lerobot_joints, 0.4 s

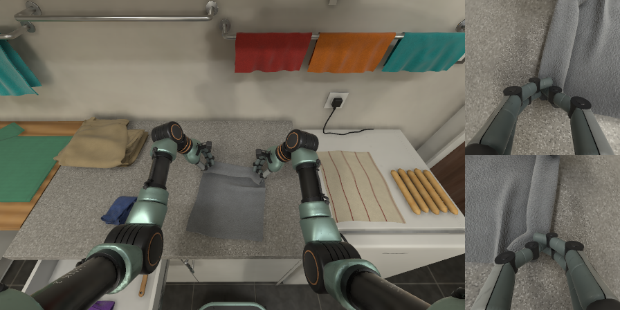R joints 24 -5 80 22 -89 0, 594 -94 190, 22 46 -86, 97 0 25, 0, tips 0 -1 141, 12 -6 141, -12 4 148. L joints 30 -5 70 22 -85 -1, 628 87 191, 22 -46 -86, -97 0 -25, 0, tips 0 6 145, 12 7 142, -12 -8 148. Torso joints 840. Base. Head 0 50. Camera 132 0 837, 64 0 -77, 0 -100 0
{"right_j1.pos": 23.7, "right_j2.pos": -5.2, "right_j3.pos": 79.7, "right_j4.pos": 22.0, "right_j5.pos": -88.6, "right_j6.pos": 0.5, "right_grip.pos": 0, "right_thumb_x.pos": 0.0, "right_thumb_y.pos": -0.8, "right_thumb_z.pos": 141.3, "right_index_x.pos": 11.5, "right_index_y.pos": -5.7, "right_index_z.pos": 141.3, "right_middle_x.pos": -11.5, "right_middle_y.pos": 4.1, "right_middle_z.pos": 147.5, "left_j1.pos": 30.3, "left_j2.pos": -5.4, "left_j3.pos": 69.6, "left_j4.pos": 22.2, "left_j5.pos": -85.0, "left_j6.pos": -0.7, "left_grip.pos": 0, "left_thumb_x.pos": 0.0, "left_thumb_y.pos": 5.6, "left_thumb_z.pos": 144.5, "left_index_x.pos": 11.5, "left_index_y.pos": 6.9, "left_index_z.pos": 142.4, "left_middle_x.pos": -11.5, "left_middle_y.pos": -7.5, "left_middle_z.pos": 147.6, "t1.pos": 840.4, "forward.pos": 0.0, "left.pos": 0.0, "turn_left.pos": 0.0, "pan.pos": 0.0, "tilt.pos": 50.4}

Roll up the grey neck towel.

{"right_j1.pos": 15.2, "right_j2.pos": -5.6, "right_j3.pos": 92.0, "right_j4.pos": 22.9, "right_j5.pos": -81.8, "right_j6.pos": -4.7, "right_grip.pos": 0, "right_thumb_x.pos": 0.0, "right_thumb_y.pos": 19.3, "right_thumb_z.pos": 127.0, "right_index_x.pos": 11.5, "right_index_y.pos": -17.8, "right_index_z.pos": 134.3, "right_middle_x.pos": -11.5, "right_middle_y.pos": -21.8, "right_middle_z.pos": 132.1, "left_j1.pos": 20.0, "left_j2.pos": -6.0, "left_j3.pos": 85.1, "left_j4.pos": 22.8, "left_j5.pos": -79.4, "left_j6.pos": -5.4, "left_grip.pos": 0, "left_thumb_x.pos": 0.0, "left_thumb_y.pos": -22.1, "left_thumb_z.pos": 125.8, "left_index_x.pos": 11.5, "left_index_y.pos": 20.6, "left_index_z.pos": 133.6, "left_middle_x.pos": -11.5, "left_middle_y.pos": 20.2, "left_middle_z.pos": 132.2, "t1.pos": 840.5, "forward.pos": -0.1, "left.pos": 0.0, "turn_left.pos": 0.0, "pan.pos": 0.0, "tilt.pos": 50.4}
